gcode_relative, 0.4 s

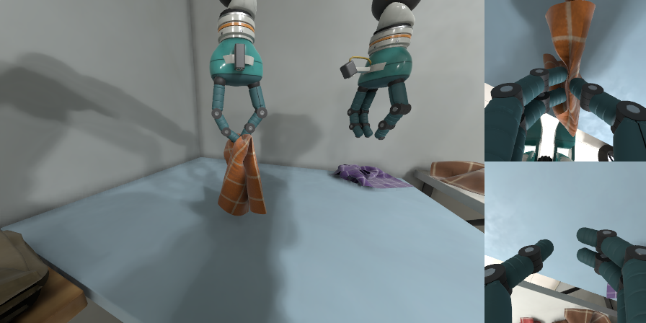R 518 -314 159, -1 -1 -100, 100 1 -1, 23, tips 0 -21 145, 12 19 147, -12 19 147. L 500 -26 155, 0 -1 -100, 7 -100 1, 0, tips 0 12 145, 12 -6 147, -12 -4 145. Base. Head -5 15. Camera 195 -8 185, 96 -8 -26, -9 -100 0

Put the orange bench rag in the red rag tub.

T1 G91 G1 X0.0 Y0.0 Z0.0 A0.0 B0.0 C0.0 S22.5
T2 G91 G1 X-17.0 Y33.8 Z35.3 A0.4 B0.0 C11.6 S0.0
